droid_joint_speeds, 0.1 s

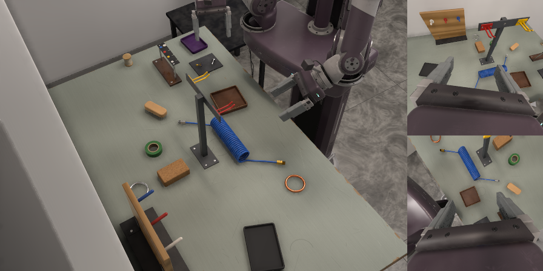R joints 23 -16 1 144 31 49 81, 288 -190 334, 25 32 -92, 82 -57 3, 94. L joints 28 -17 22 146 97 47 29, 366 167 329, 70 -45 -56, -59 -80 -10, 94. Torso joints 743. Base. Camera 1072 662 1289, -39 -47 -79, -72 69 -5

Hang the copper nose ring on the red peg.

[0.02, -0.02, 0.00, 0.02, 0.00, 0.01, -0.01, 0.00, 0.02, -0.02, -0.01, 0.02, -0.01, 0.01, 0.00, 0.00, 0.000, 0.061, 0.011, -0.09]
